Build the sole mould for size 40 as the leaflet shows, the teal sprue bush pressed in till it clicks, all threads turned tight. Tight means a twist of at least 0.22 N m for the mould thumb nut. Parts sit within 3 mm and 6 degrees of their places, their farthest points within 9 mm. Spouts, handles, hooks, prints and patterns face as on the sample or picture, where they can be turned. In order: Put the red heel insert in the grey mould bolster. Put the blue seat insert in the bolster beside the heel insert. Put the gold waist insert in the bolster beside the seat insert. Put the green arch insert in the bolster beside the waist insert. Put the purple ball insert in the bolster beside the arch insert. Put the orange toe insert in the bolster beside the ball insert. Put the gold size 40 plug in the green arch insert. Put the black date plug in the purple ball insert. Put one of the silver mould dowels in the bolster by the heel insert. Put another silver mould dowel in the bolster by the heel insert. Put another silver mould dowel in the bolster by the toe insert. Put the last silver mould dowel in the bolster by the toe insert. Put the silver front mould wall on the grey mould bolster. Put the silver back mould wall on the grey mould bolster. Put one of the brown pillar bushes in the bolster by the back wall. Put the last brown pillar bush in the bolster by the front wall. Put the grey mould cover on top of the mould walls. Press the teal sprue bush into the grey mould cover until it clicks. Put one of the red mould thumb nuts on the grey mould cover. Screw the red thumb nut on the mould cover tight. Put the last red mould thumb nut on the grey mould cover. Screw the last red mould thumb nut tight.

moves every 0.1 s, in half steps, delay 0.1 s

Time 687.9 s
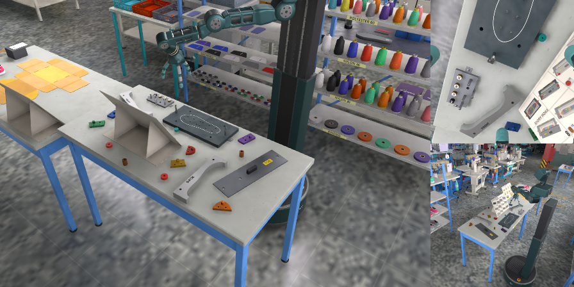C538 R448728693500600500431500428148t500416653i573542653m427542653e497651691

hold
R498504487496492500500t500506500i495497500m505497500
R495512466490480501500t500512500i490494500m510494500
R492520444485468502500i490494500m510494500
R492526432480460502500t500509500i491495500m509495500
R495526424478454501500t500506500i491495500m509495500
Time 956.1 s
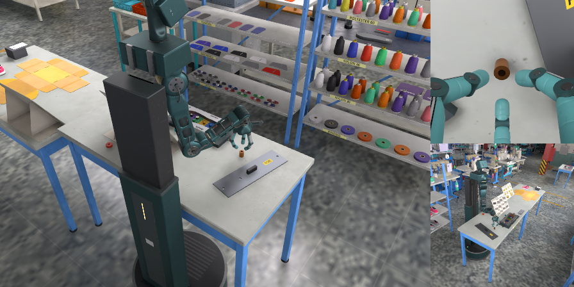C538 R531777609500600500474500403036t500474653i523513652m477513653e470745568

hold
R500498500
R500490500e502490501
R500474500e502474501
R500458500e502460501
R500448500e504456501
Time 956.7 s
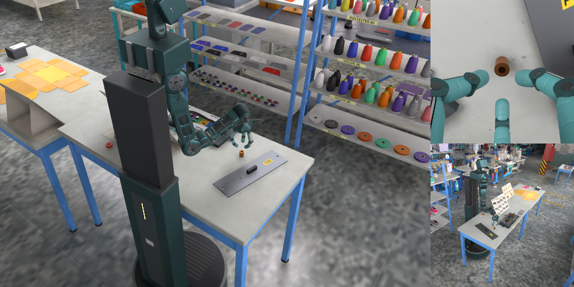C538 R531772609500600500474500403036t500474653i523513652m477513653e470740568

R500450500e504456501
R500456500e502458501
R500462500e500458500
R500474500e496460499
hold
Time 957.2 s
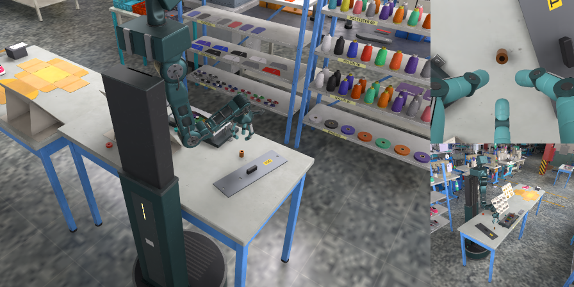C538 R531761609500600500474500403036t500474653i523513652m477513653e470729569

hold
hold
hold
hold
R499512502
R499528502
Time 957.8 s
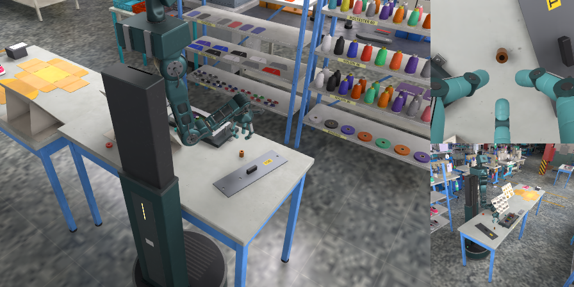C538 R531761609500600500474500403036t500474653i523513652m477513653e470728568

R500552500
R500566500
R500570500
R502566501
R502556501
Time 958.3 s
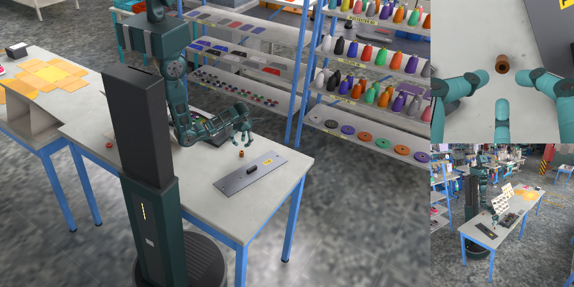C538 R531776609500600500474500403036t500474653i523513652m477513653e466729567

R500544500
R498534499
R498530499
R500518500
R500506500
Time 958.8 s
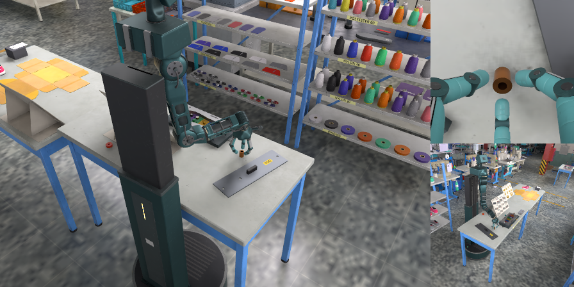C538 R531787609500600500474500403036t500474653i523513652m477513653e466729567

hold
hold
Rt500506500i496498501m505497500
Ri496498501
Rt500506500i496498500m505497500
Rt500506500i494497500m505497500
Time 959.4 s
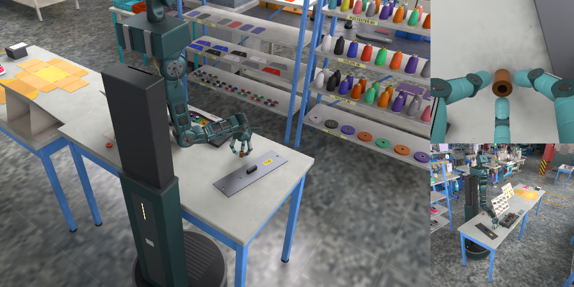C538 R531787609500600500474500403028t500479653i520512653m481511653e466729567

Rt500506500i494497500m505497500
Rt500506500i495497500m505497500
Rt500503499i496498498m504498498
Rt500508496i490494494m510494494
Rt500513493i484491490m516491490
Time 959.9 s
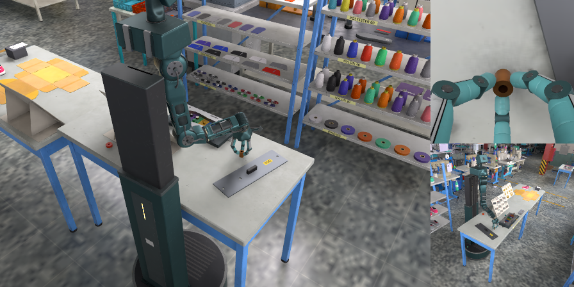C538 R531787609500600500474500403020t500482654i517510654m484509654e466729567

Rt500514492i482490489m517490489
Rt500513493m517490490
Rt500512494
Ri483490490
hold
R500492500
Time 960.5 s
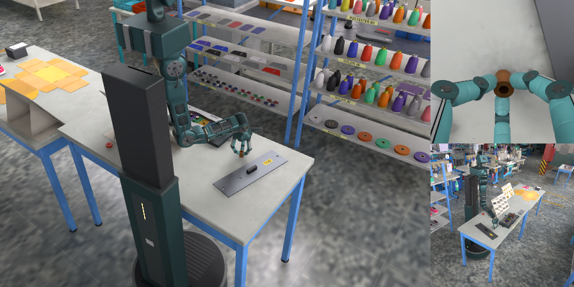C538 R531787609500600500474500403018t500484652i516509653m485509652e466729567

R500482500
R500472500
R500464500500502500500
R499450504500504500500
R496432507500506500500
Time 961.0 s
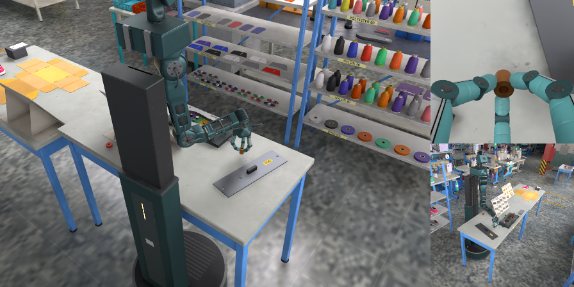C538 R531779609500600500473500404018t500484652i516509653m485509652e466729567

R489422525
R476422548499498502500
R465440570499494502500
R456464586500490500500
R451486595500488500500m517492491
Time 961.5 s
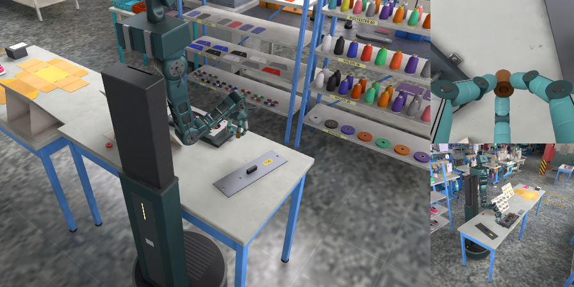C538 R524763623500600500475500403018t500484652i516509653m485509652e469728571

R450496600500488500500
R452502591502488501500
R458504581502488501500m517492491
R470508559502490501500i482491490m517492491
R482514535502494501500m517492491
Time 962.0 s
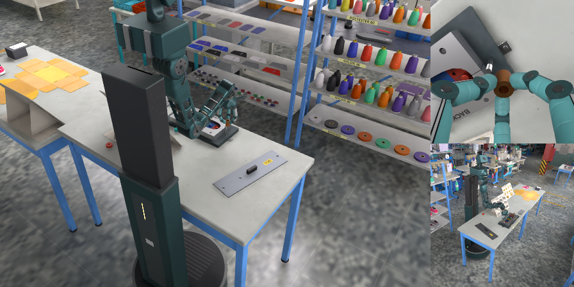C538 R513763645500600499486499401018t500484652i516509653m485509652e471727580

R492516515i482491490m517492491
Ri482491490m517492491
Ri482491490m517492491
Ri482491490m517492491
Ri482491490m517492491
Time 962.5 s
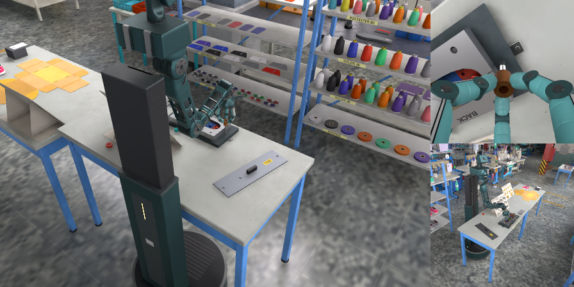C538 R512765647499600500487500401018t500484652i516509653m485509652e471727580

R500502500501498498500i482491490m517492491
R499510502i482491490m517492491
R499518502501500498500i482491490m517492491
R500524500i482491490m517492491
R500526500i482491490m517493491
R498528499i482491490m517493491
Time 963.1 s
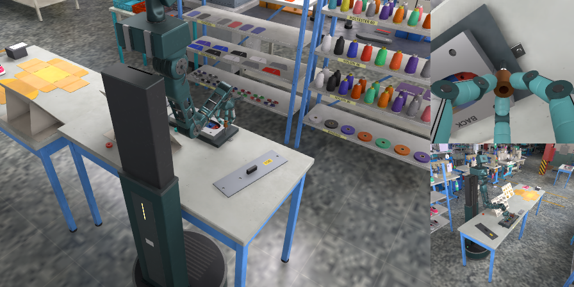C538 R512769647500600500487501401018t500484652i516509653m485509652e470727579

R498528499i482491490m517493491
R500528500i482491490m517493491
R500528500i482491490m517493491
R500528500i482491490m518493491
R500528500t500511495i482491490m518493491
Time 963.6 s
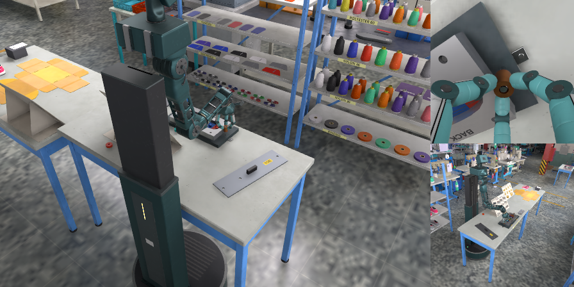C538 R511777647500600500487500401018t500484652i516509653m485509652e469727578

R500526500i482491490m518493491
R500518500i481491490m518493491
R500508500i481491490m518493491
Ri481491490m518493491
Ri481491489m518493491
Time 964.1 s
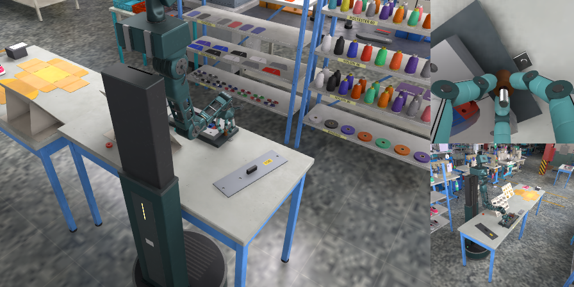C538 R511782647500600501487501401018t500484652i516509653m485509652e469727577

Ri481491489m518493491
Rt500506497i490495495m509497496
R500498500t500501500i500500501m501500500
Rt500499500i501500500m499500500
R500496500t500499500i501501500m499501500
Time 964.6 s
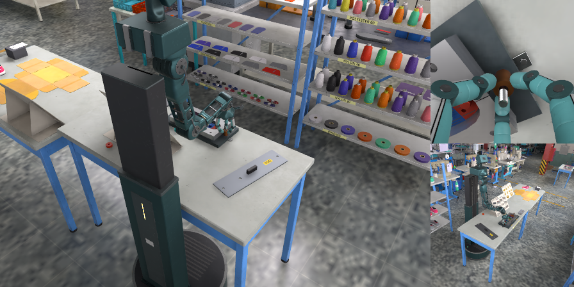C538 R512782647500600501487501401021t500482653i517510653m484509653e469727577

Rt500498499i501501499m498501499
R500496503t500498499i502501499m498501499
R500488500t500491500i507504500m492504500
R500472500t500491500i507504500m492505500
R501460498501496498500i505503500m494503500
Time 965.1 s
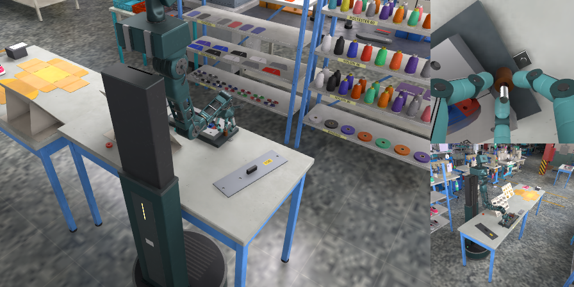C538 R511778647500600501487501401035t500475652i523513653m478513652e469727577

R502454494500488500500t500497500
R510460477500470500500
R521470452500442500500
R529482437499420502500
R529492437499410502500
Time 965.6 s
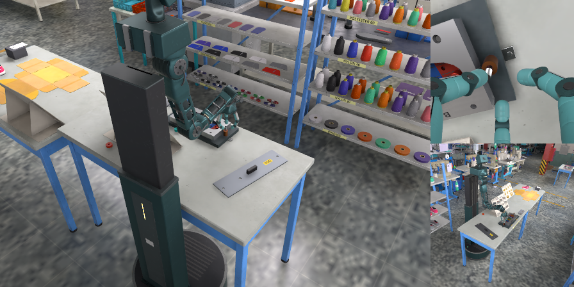C538 R515769639501600501525501403040t500472652i525514652m475514652e473727577

R532498448500410497500
R540498466505412491500
R560500489510418480500
R586502514516426466500
R599502523517430454500
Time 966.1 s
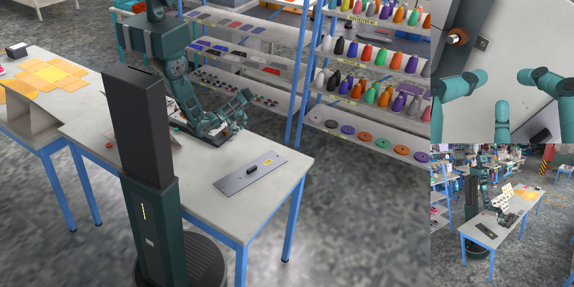C538 R530769633512599512585496448040t500472652i525514652m475514652e484724581

R598502519508428446500
R586502509498426445500
R572500497489424445500
R560500486481422449500
R547498477473422455500
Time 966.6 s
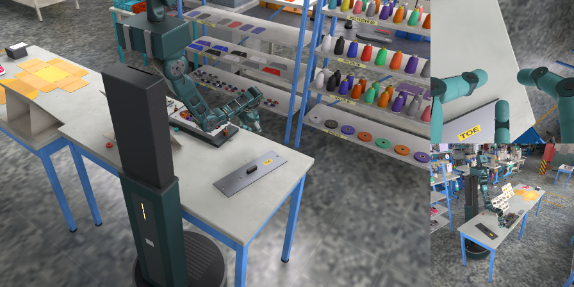C538 R552769634542586529588453512040t500472652i525514652m475514652e489721584

R536498471466422462500
R526500462460422470500
R515500452455422476500
R502498443451422483500
R489498434447424493500
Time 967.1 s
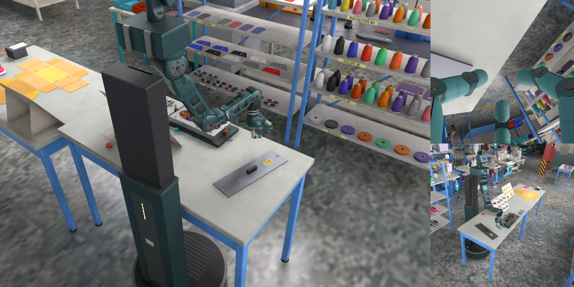C538 R558769623542586530540453579040t500472652i525514652m475514652e487722583

R475498425445424502500
R461498417445428511500
R446498410450432520500
R436498406458438530500
R428500407470444535500
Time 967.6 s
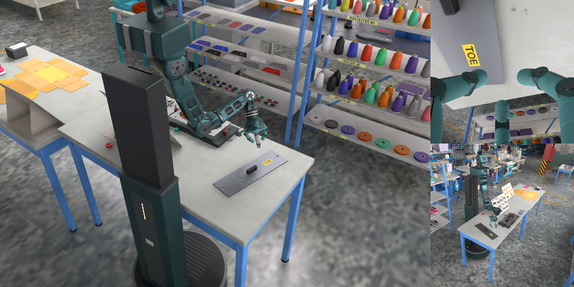C538 R546769600517598508483495598040t500472652i525514652m475514652e480725578

R442502414479446530500
R477504424487440518500
R505502437493444508500
R515500452497458503500
R512500471500476500500
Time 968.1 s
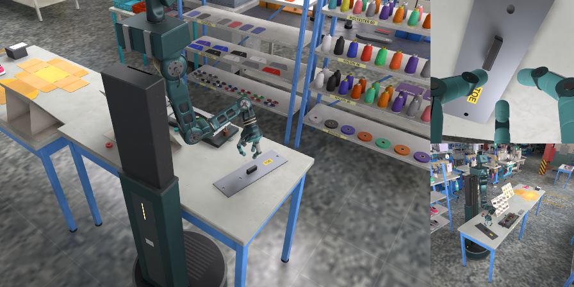C538 R540769581500600500440500580040t500472652i525514652m475514652e471728569

hold
hold
hold
R500500500
R500504500
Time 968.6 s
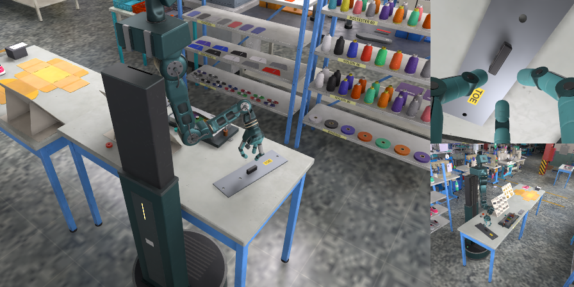C538 R541769580501600501437500578040t500472652i525514652m475514652e471728569

R498518499499500502500
R498534499
R498552499
R497560497
R497558500500502500500
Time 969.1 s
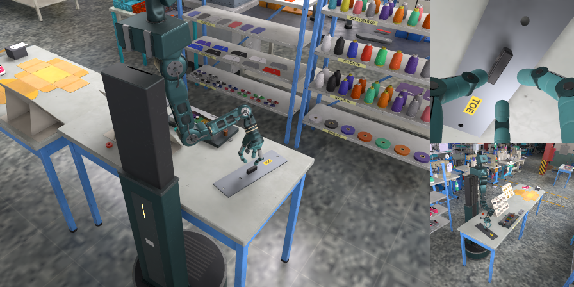C538 R541779579500600500437500578040t500472652i525514652m475514652e469728568

R500548500
R500540500
R498534499
R498520499
R500506500
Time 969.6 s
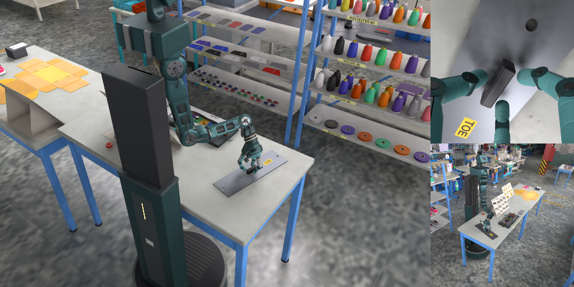C538 R540789579500600500437500578040t500472652i525514652m475514652e469729568

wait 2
Rt500505500i496497500m503498500
hold
Rm503498500
Rt500505500i496497500m504498500
Ri496497500
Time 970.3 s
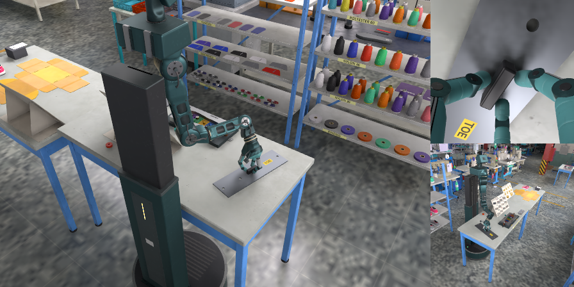C538 R541789579500600500437500578032t500477652i521512652m478512652e469729568

Rt500505500i496497500m503498500
Rt500499500i495497500m504498500
Ri495497500
Ri495497500m504498501
Ri500500499m504498501
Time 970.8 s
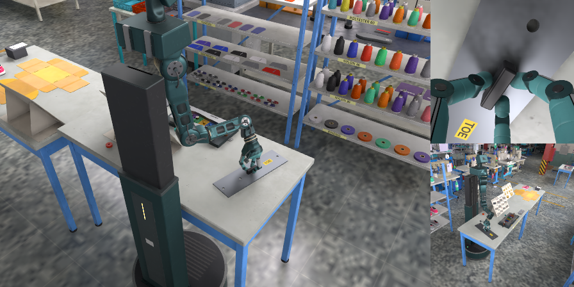C538 R541789579500600500437500578023t500477653i515509653m483510652e469729568

Rm504498500
Rm505497500
Rm506497499
Rm506497499
Rm507496499
Rm507496499
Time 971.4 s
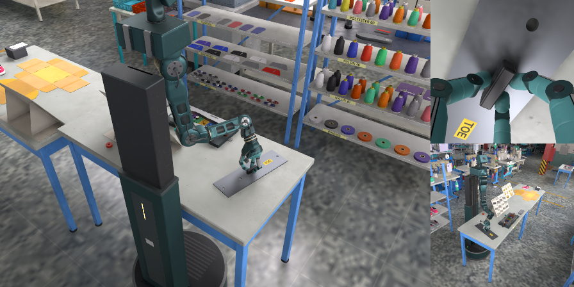C538 R540789580500600500437500578020t500477653i516509652m488507654e469729568

Rm507496499
Rt500509497i491495496m512493493
Rt500526486i472484480m531482473
Rt500539474i459477460m543475450
Rt500543467i463479459m543475444
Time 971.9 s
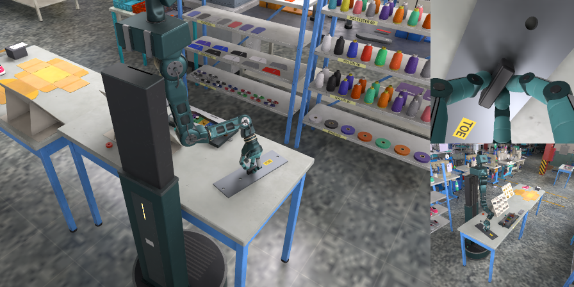C538 R540789579500600500437500578008t500477653i506504647m495503651e469729568

Rm541476448
Rt500543468i466480461m540477450
hold
R500492500
R500480500
R502464501498498499500
R502450501
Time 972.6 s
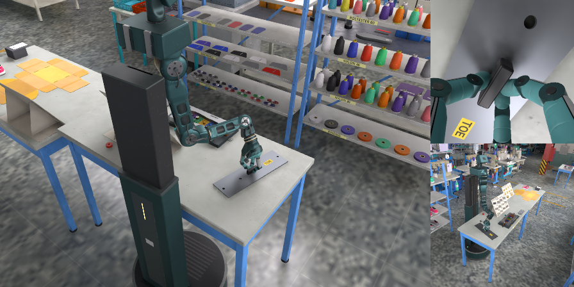C538 R540787579499600500437500578006t500477652i505503647m496503651e469729568

R496430505500494500500
R492410512500488500500
R478408531500478500500m539476451
R461420556500466500500
R444444579500454500500m539476452
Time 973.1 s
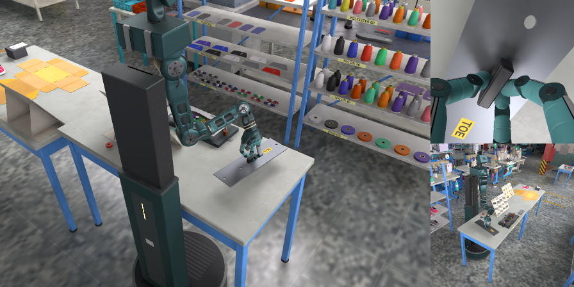C538 R537768584500600500428500570006t500477652i505503647m496503651e468729569

R435470592500444500500
R430488598500438500500
R431496599500436500500m539476452
R431498599502436501500m539476452
R431498599502436501500m539476452
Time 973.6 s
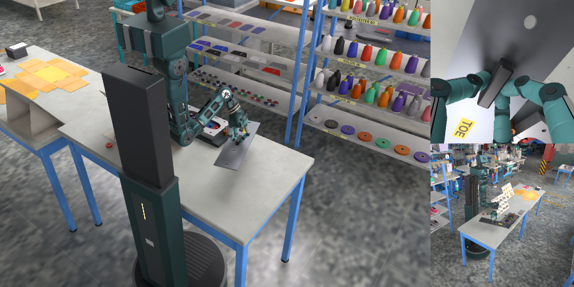C538 R521763608500600499403500525006t500477652i505503647m496503651e462729568

R430498601502436501500m539476453
R430498601502438501500m538476453
R430498601502438501500m538476453
R430496601503440500500m538476453
R430496601503444500500m538476453
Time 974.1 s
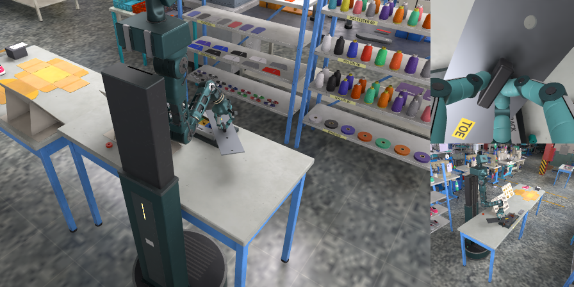C538 R502763634500600498405499469006t500477652i505503647m496503651e462729573

R430496601502448501500m538476453
R430496601502452501500m538476454
R431496599502456501500m538475454
R432498595503462500500m538475454
R439498587503468500500m538475454
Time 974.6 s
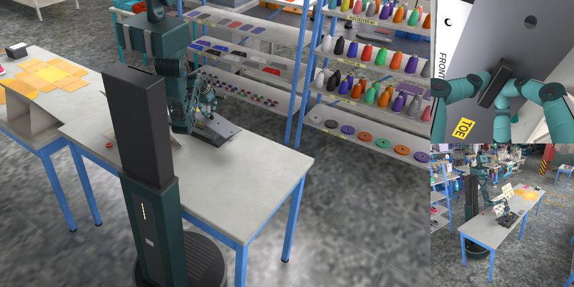C538 R484764660500600498428499431006t500477652i505503647m496503651e461726588

R453504565502476501500t501543468m538475454
R471510541502486501500m538475454
R487512518m538475454
Rm538475454
R501496498503500500500m537475454
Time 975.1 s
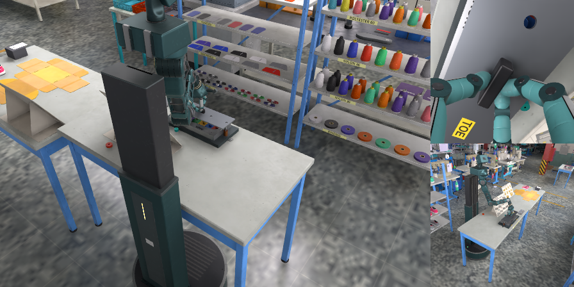C538 R475767673500600498439498421006t500477652i505503647m496503651e460723595

R500494497m537475455
Rt501544467m537475455
R497498497t501544467m537475455
R495506496503500500500t501544467m537475455
R494512495t501544467m537475455
